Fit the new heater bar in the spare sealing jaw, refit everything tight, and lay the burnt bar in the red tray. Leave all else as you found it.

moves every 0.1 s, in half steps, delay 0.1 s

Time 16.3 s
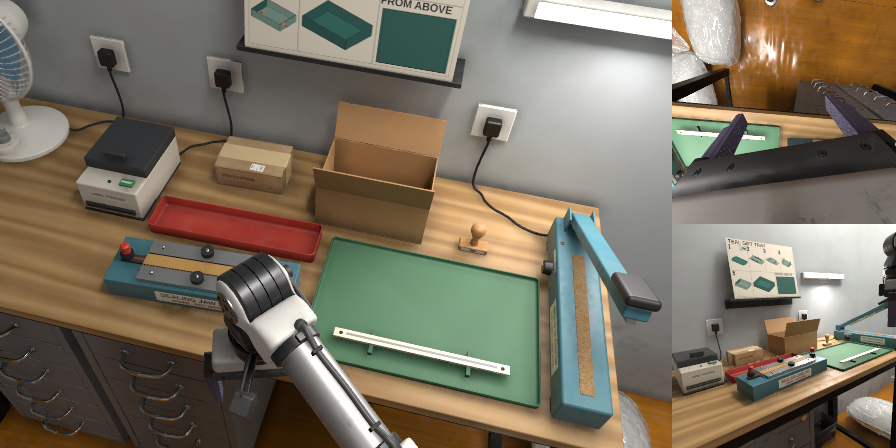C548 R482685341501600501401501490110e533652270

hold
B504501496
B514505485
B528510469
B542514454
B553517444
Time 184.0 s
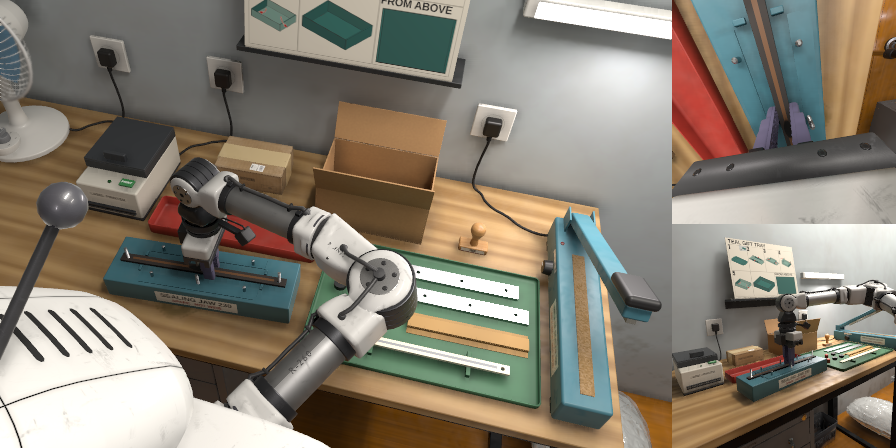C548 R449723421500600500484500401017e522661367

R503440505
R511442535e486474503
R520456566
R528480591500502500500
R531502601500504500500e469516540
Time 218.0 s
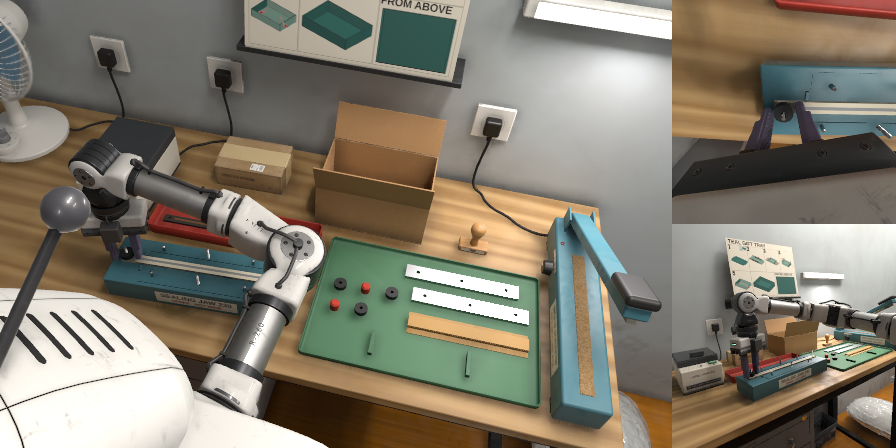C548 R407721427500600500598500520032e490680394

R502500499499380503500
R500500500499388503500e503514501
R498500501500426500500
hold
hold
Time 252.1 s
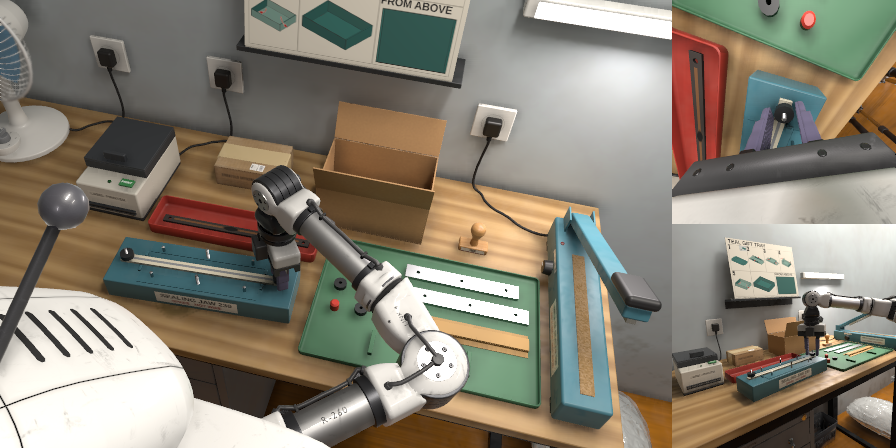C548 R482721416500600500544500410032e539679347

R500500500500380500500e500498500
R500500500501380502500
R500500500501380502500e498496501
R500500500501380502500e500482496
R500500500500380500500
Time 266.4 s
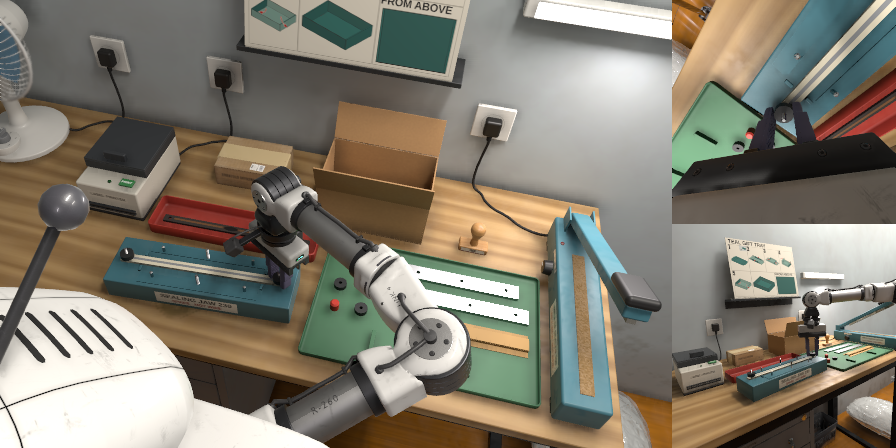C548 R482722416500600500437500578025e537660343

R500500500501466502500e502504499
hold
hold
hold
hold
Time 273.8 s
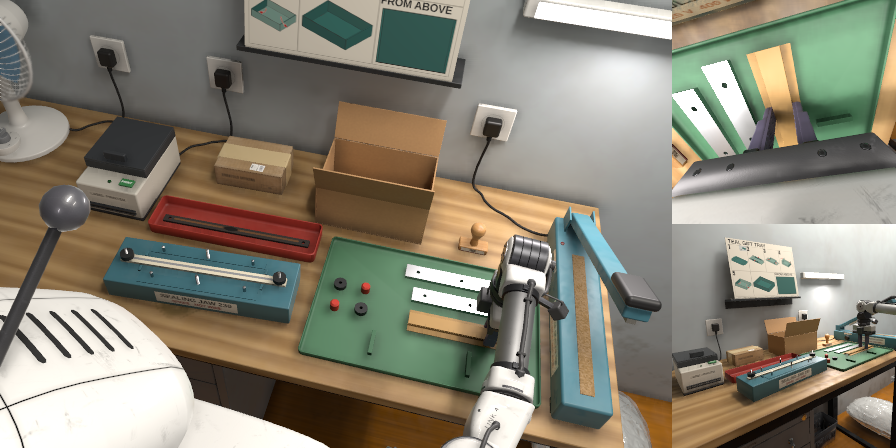C548 R582733396500600500478500402025e547685313

R457424508
R425432515501498502500
R403446520e497472495
R394458522e496470497
R390468522498498501500e493454499
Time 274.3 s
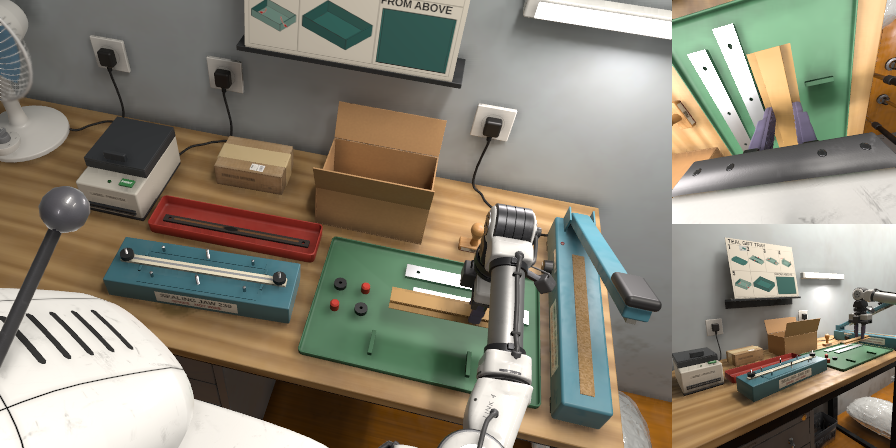C548 R569717399500600501479501402025e547677312

R388474523e492456506
R386480523e494468514
R385484524e496482522
R385486524501498502500e496484527
R386488523e494482532
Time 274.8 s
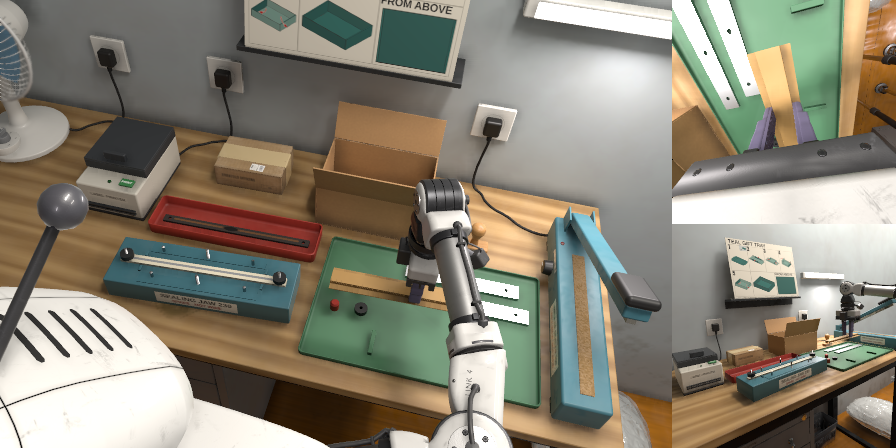C548 R541711404501600500480500402025e545668314

R386490523
R386492522498498501500
R385494524e490488552
R386496523e484478557
R386498523501498502500e481480561
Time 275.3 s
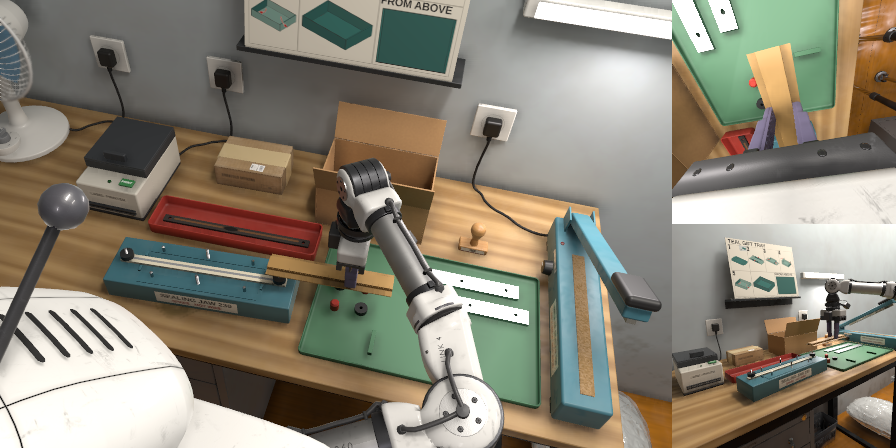C548 R512708409500600500482500402025e543664325

R386498522e479484564
R386500523500498500500e475486571
R386502523500498500500e472500579
R386506523
R388508523
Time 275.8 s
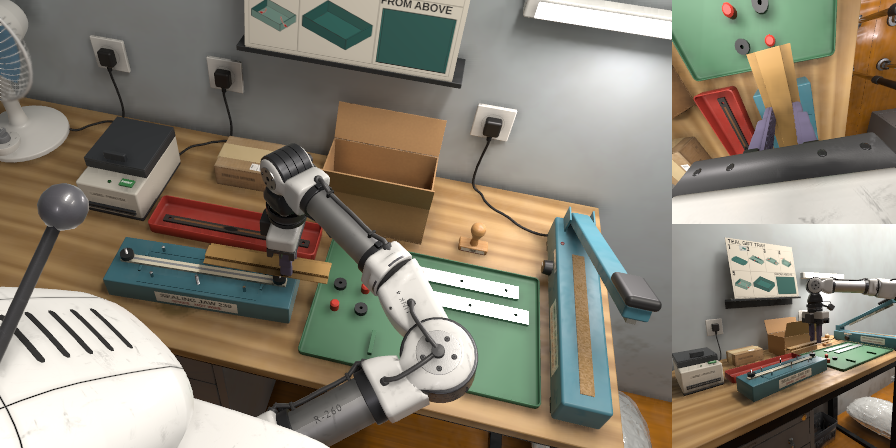C548 R483708415501600500483500401025e537660342

R396510521500498500500e459494574
R408514517e459492565
R425518515e465494551
R444518513
R468518507
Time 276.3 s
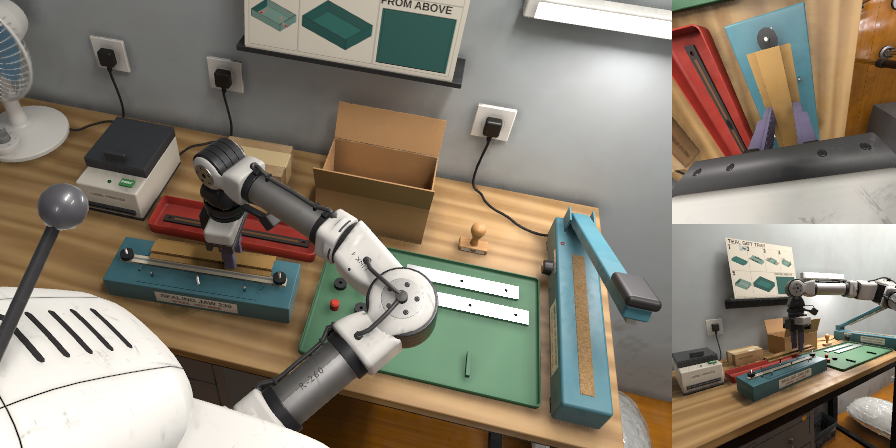C548 R459712419501600500484500401025e527660360

R486516503
R496512500
hold
hold
hold
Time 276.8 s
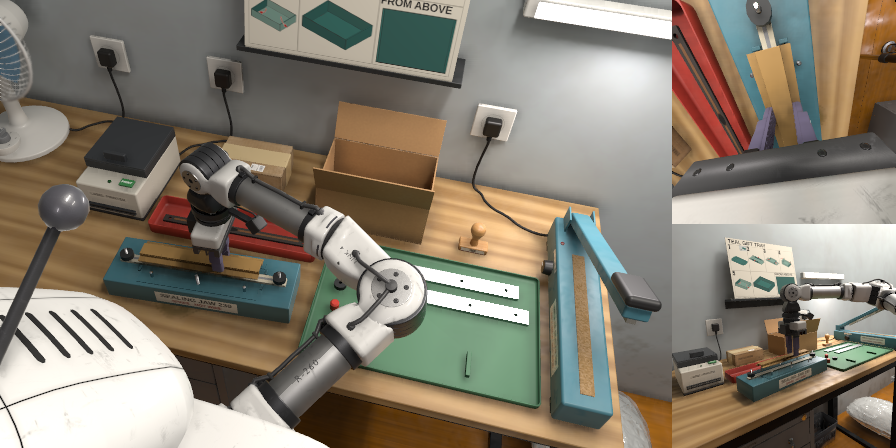C548 R454715420500600500484500401025e525661363

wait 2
R502502499
R502504499
R500508500
R500512500500498500500
R500512500
R500512500
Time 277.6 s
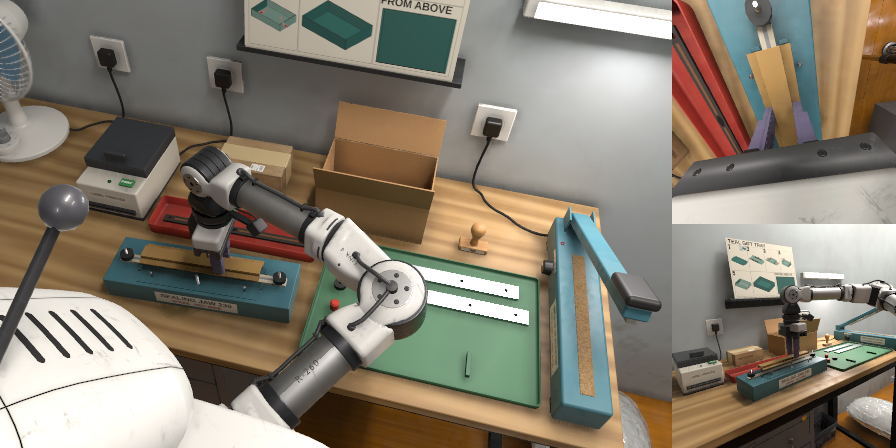C548 R454717420500600500485500401025e526662363

R500512500
R500512500
R500512500
R500512500
R500512500
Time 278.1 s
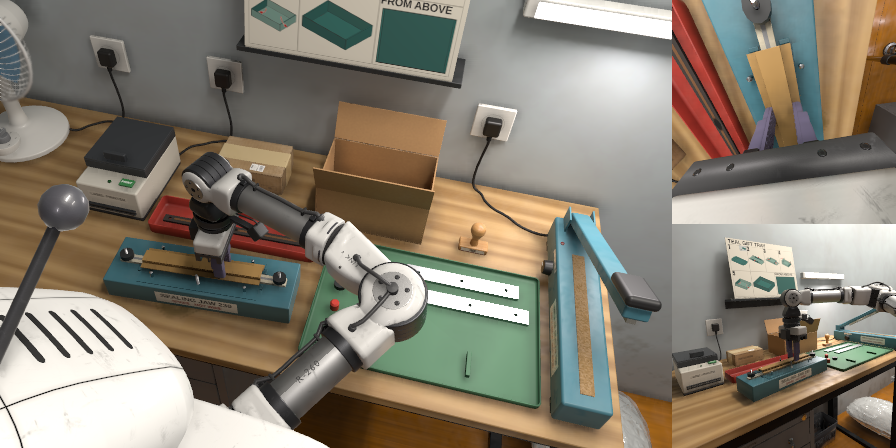C548 R454720420500600500485500401025e526664364

R500512500
R500512500
R500512500
R500512500e500500500
R500508500
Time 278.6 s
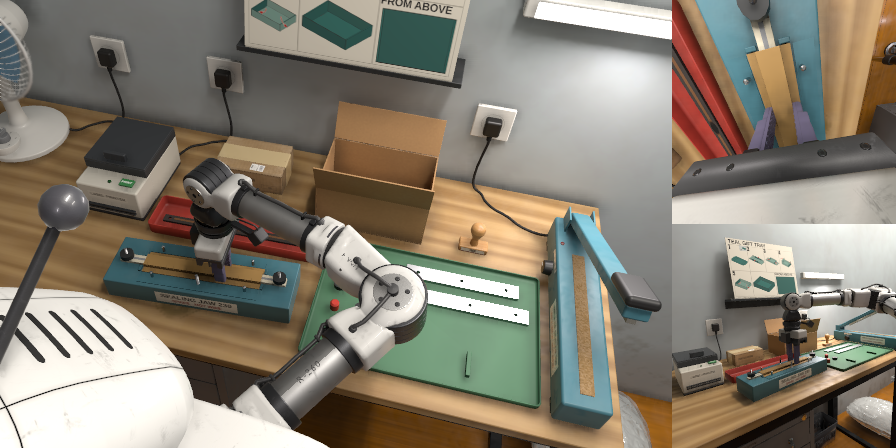C548 R454723420500600500485500401025e526665364

R500500500500500500500
hold
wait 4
R500500500500500500511
hold
hold
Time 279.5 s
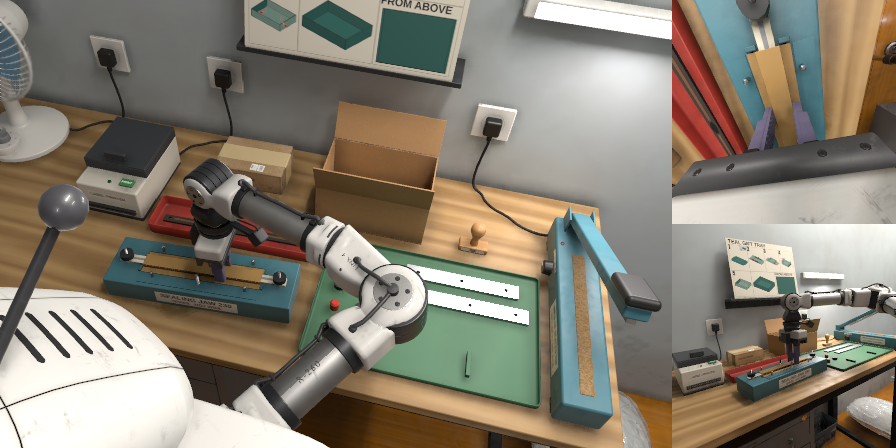C548 R454723420500600500485500401025e526665364

hold
hold
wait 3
R500486500
R500470500
R503446501
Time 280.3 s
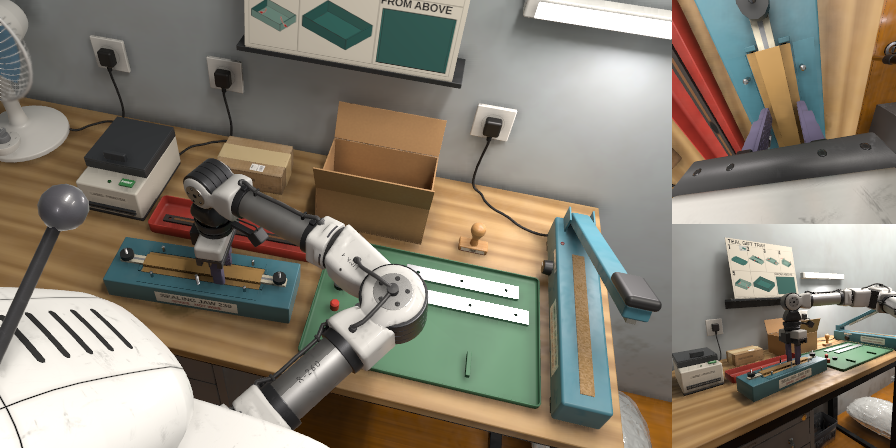C548 R454722420500600500485500401036e526665364

R511434499500500500507
R546436497
R584452494500502500500e533488445
R612468491e543498429
R618480490e541506430
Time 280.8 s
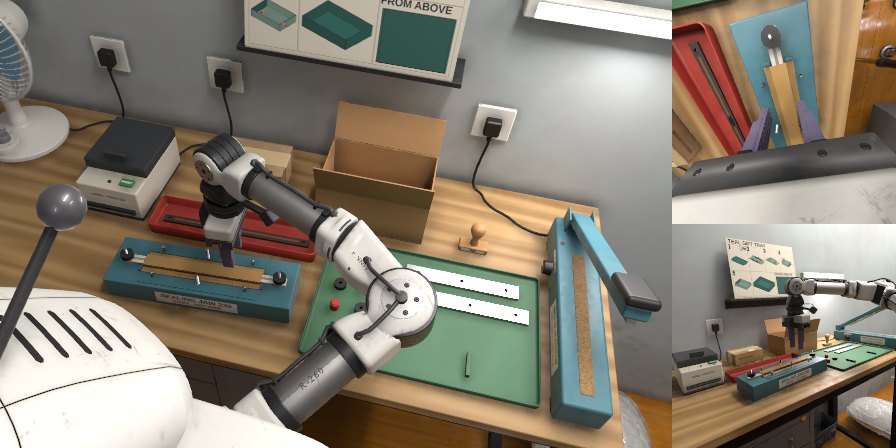C548 R463708420500600501484501401036e529660358

R619488492498502501500e537510432
R619492492
R618496490
R619498492501502497500e525514443
R619502492e520512447
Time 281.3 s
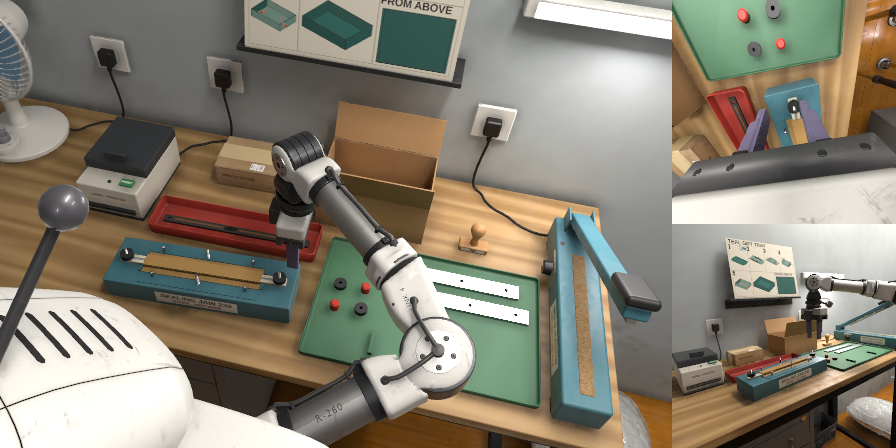C548 R492705418499600500483500401043e539664341

R619502492500502500500e516508452
R619506492500502500500e514514457
R619508492e512514465
R618512490499502498500e510516470
R618512490500504500500e508514476
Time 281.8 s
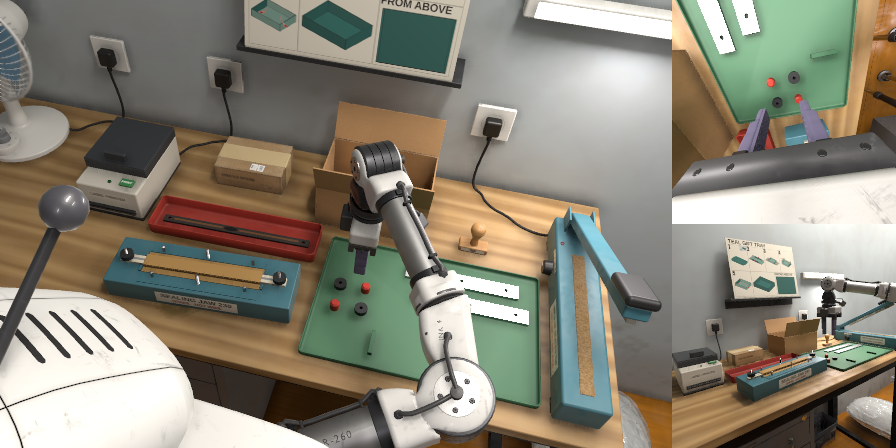C548 R522706416499600500482500402043e543667329

R616516491e506514481
R616520491e505512488
R617524493501502497500e504514494
R617528493e503516501
R613536493e502520508
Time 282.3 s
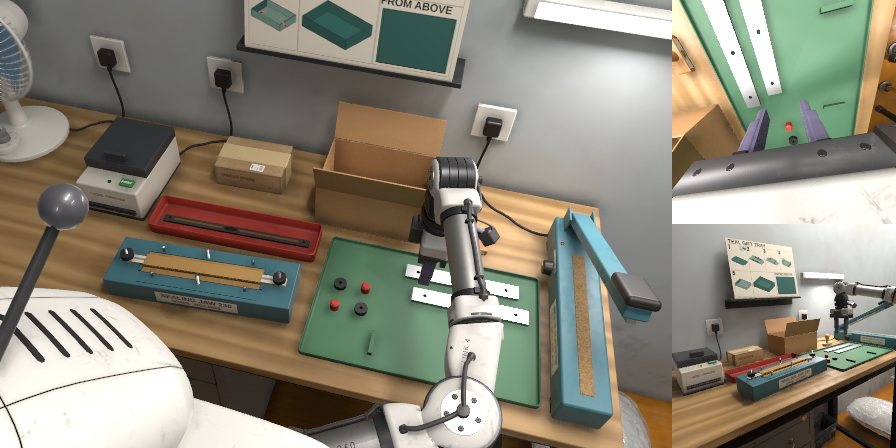C548 R552710414499600500479500402043e545670325

R608542493500502500500e500520513
R596550494
R580554495
R555556499
R534554501
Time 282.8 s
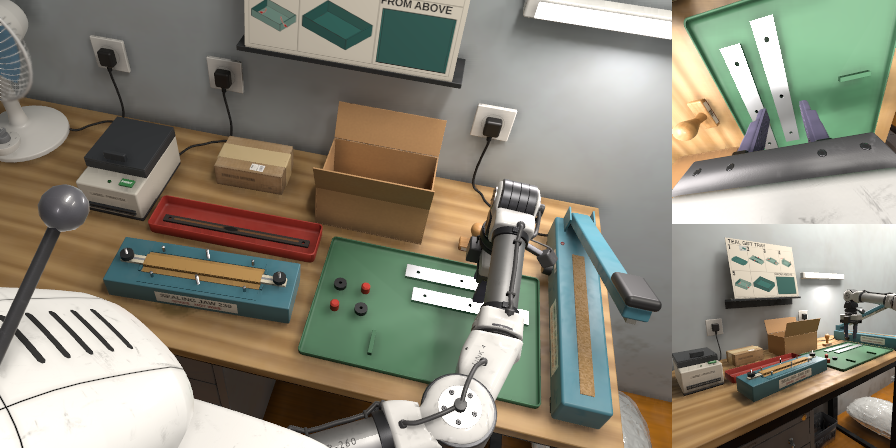C548 R578721412499600500478500402043e545676329

R516540501
R506528499
R500512500
R498506501
hold
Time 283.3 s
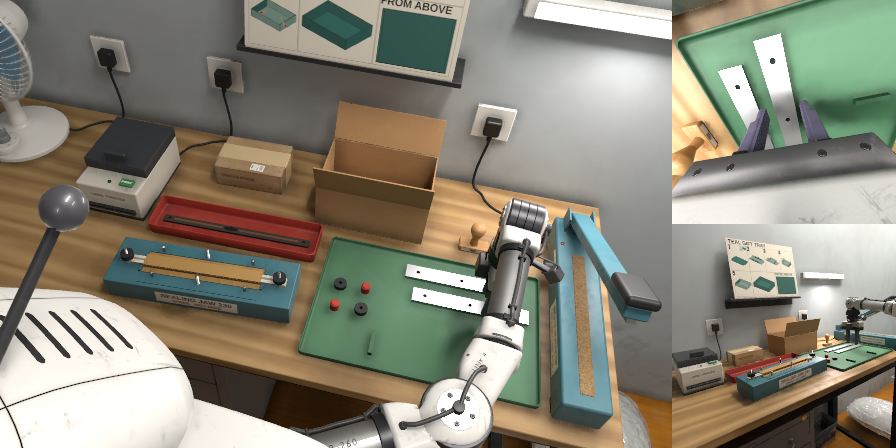C548 R583730412499600500478500402043e545681330

hold
R500500500
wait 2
R500506500
R500514500
R500522500
R500524500e501504497
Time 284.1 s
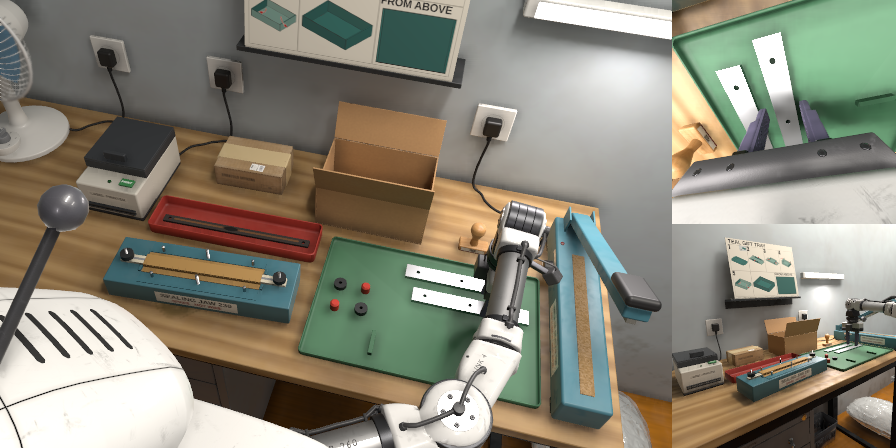C548 R582732412499600500478500402043e545682330

R500520500
R500514500500500500481
hold
hold
hold
